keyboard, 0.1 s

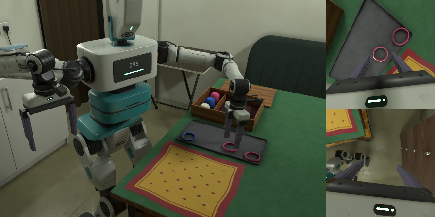R -337 538 793, 0 100 0, -74 0 -68, 128. L 323 718 1074, 0 100 -1, 28 -1 -96, 80. Base. Camera 766, 1 47 88, 100 -3 0

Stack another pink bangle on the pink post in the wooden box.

L> d1 f8
